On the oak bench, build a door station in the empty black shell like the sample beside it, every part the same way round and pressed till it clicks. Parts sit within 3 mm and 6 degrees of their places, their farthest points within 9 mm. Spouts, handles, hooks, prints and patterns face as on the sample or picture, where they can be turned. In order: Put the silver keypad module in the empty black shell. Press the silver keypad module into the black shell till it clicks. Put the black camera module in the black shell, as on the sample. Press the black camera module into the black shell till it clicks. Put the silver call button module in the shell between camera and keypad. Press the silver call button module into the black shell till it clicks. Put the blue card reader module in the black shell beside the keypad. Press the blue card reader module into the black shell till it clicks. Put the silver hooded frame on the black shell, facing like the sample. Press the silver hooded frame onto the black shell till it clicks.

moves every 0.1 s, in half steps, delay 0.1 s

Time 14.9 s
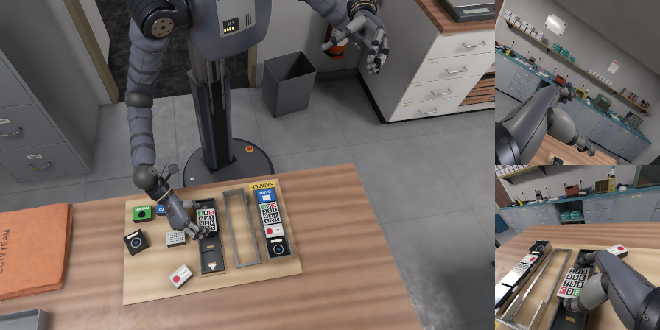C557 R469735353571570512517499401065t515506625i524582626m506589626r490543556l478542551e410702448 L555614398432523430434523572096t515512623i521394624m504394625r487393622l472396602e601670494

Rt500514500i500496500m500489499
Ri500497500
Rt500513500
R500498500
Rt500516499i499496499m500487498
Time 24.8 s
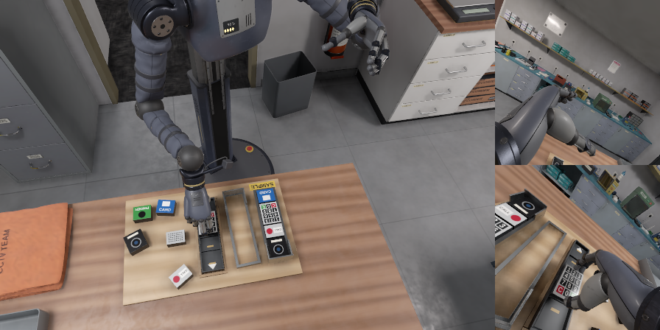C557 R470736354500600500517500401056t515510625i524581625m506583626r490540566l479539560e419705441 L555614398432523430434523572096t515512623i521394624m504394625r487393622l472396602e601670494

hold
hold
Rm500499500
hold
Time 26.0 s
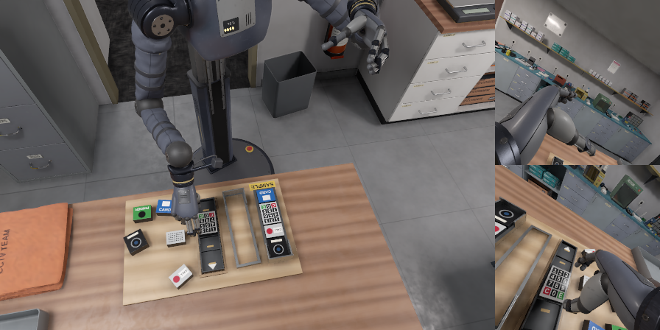C557 R461730351512599500497500400071t515504624i524589626m507589625r490540566l479539560e419705445 L555614398432523430434523572096t515512623i521394624m504394625r487393622l472396602e601670494

R444502487497532480500e493500523
R444502487498534482500e478494519
R444500487496534482500e482494519
R444502489493534481500e479494521
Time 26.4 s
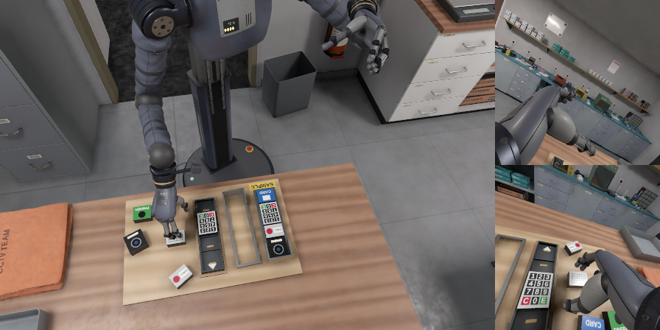C557 R449730348525596493473500404071t515504624i524589626m507589625r490540566l479539560e416704449 L556614398432523430434523572096t515512623i521394624m504394625r487393622l472396602e601670494

R446502489491532481500e481496521
R446502489492532483500e489496522
R446502489492532483500e487494520
R446502489490534483500e489494520
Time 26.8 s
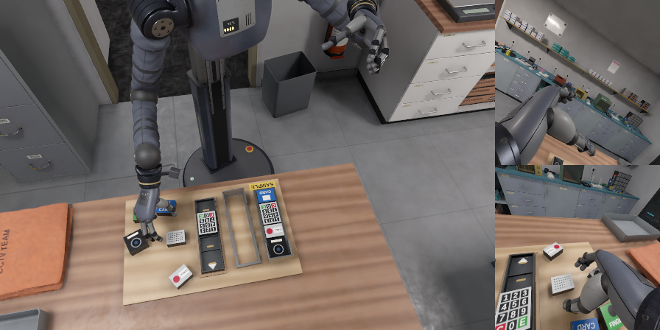C557 R438730345536591480450500413071t515504624i524589626m507589625r490540566l479539560e412703454 L555614398432523430434523572096t515512623i521394624m504394625r487393622l472396602e601670494

R446502489488534485500e487494520
R446502489486532486500e493496519
R446502491486532486500e492496517
R446502491486534486500e502500516
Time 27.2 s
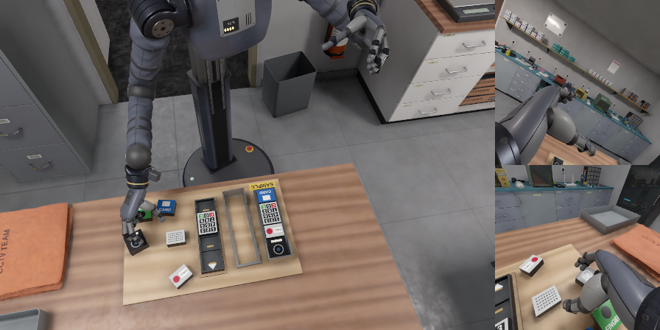C557 R426730342539584463431500428071t515504624i524589626m507589625r490540566l479539560e410702458 L555614398432523430434523572096t515512623i521394624m504394625r487393622l472396602e601670494

R450508491486532488500e506500511
R456516490486528490500e507502509
R469524492489520493500e505500505
R486528498e501500504
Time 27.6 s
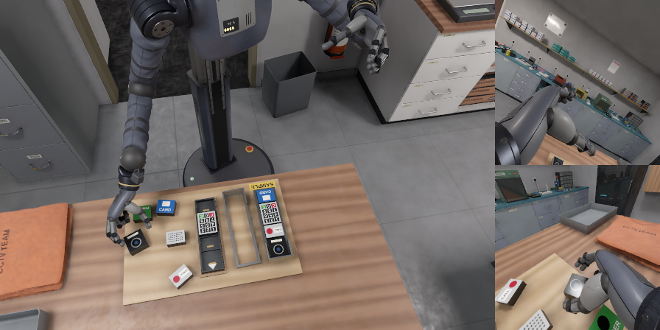C557 R416732340536576446417500445071t515504624i524589626m507589625r490540566l479539560e411702460 L555614398432523430434523572096t515512623i521394624m504394625r487393622l472396602e601670494

R496522501498504500500e498498500
R500510500
hold
hold
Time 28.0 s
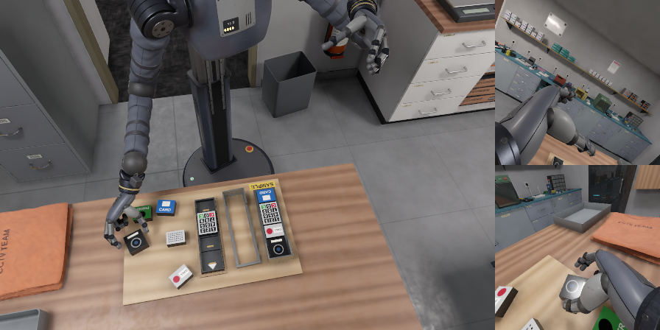C557 R415736339535575444415500447071t515504624i524589626m507589625r490540566l479539560e410702460 L555614398432523430434523572096t515512623i521394624m504394625r487393622l472396602e601670494

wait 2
R502508500
R502516500e488496498
R502522500e479494495
R500526500
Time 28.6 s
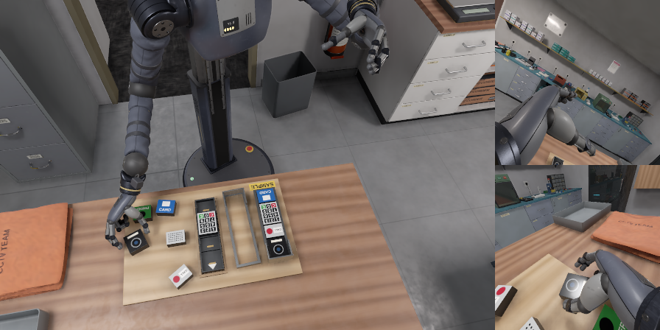C557 R415738339535575444415500447071t515504624i524589626m507589625r490540566l479539560e408701459 L556614398432523430434523572096t515512623i521394624m504394625r487393622l472396602e601670494

R498526500
R500518500
R500510502
hold
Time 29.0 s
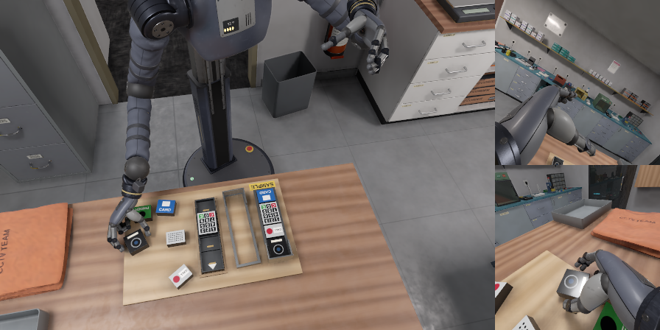C557 R415743339535575444415500447071t515504624i524589626m507589625r490540566l479539560e409701459 L555614398432523430434523572096t515512623i521394624m504394625r487393622l472396602e601670494

hold
R500500500
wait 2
Rt500510500i500492500m500492500
Rt500513500i500488500m500488500
Rt500507500i500494500m500492500
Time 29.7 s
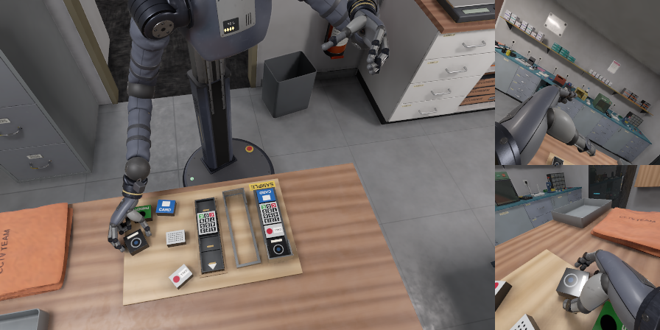C557 R415743339535575444415500447062t515508624i524585626m507586625r490540566l479539560e410701459 L555614398432523430434523572096t515512623i521394624m504394625r487393622l472396602e601670494

Rt500508500i500498500r500500499l500500499
Rt501521497i499492499m499493498r500500497l500500497
Rt502534492i499485498m499486496
R500494500t502534492i498484498m499484496r500500497
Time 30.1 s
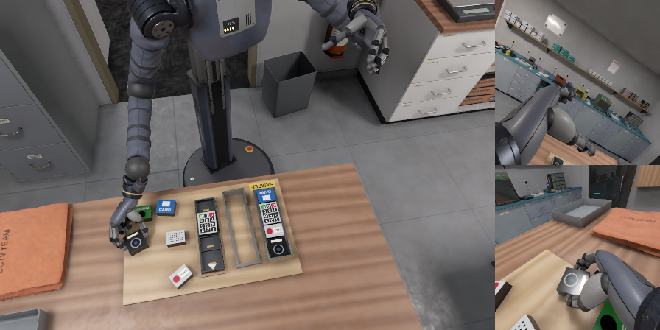C557 R415743339535575444415500447052t515514624i524581625m506581625r490540564l479539557e410701459 L555614398432523430434523572096t515512623i521394624m504394625r487393622l472396602e601670494

R500484500t503534491i499481497m500481495r500500497l501501498
R500468500t503531492i499482497m500482496r500500497l501501498
R500452500t502528494i499484498m500484497r500500497l501501498
R520448495500502500500t502525495i499487498m499487497r500500497l500500498e497500490
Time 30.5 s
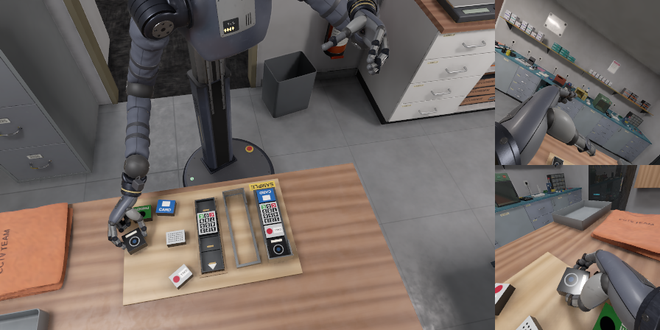C557 R415737339535575444415500447051t515514624i524581625m507581625r490540560l479540555e408701460 L555614398432523430434523572096t515512623i521394624m504394625r487393622l472396602e601670494

R551458489500508500500t502522496i499489499m499489498l500500498e528512480
R578476483502514500500t502519497i499491499m500490498r500501497l500500498e542518466
R596490481502516500500t501516497i499492499m500491498l500501498e538516452
R602498478500518500500t501515498e535512443
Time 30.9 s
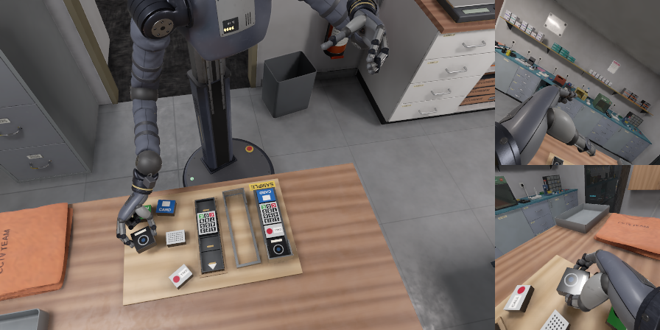C557 R430731336530576442411500455052t515514624i524581625m507581625r491541557l479541552e415704453 L555614398432523430434523572096t515512623i521394624m504394625r487393622l472396602e601670494

R602500478500518500500t501516498i499491499r499501499l500501499e544510437
R600500478500518500500t501520497i499490499m500490498l500501499e554510436
R602500480500518500500t502523496i499489499m500489498r499502499e557506432
R604500480500518500500t502524496e559500429
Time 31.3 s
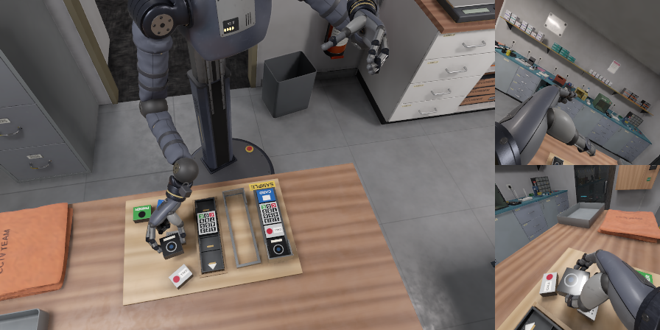C557 R451731331521575438405500468052t515513624i523580625m507580625r490542556l478542551e425706439 L555614398432523430434523572096t515512623i521394624m504394625r487393622l472396602e601670494

R602498480500518500500e556490422
R594500481500516500500e550484421
R580504483500514500500e549482433
R557512488502510500500e540488456
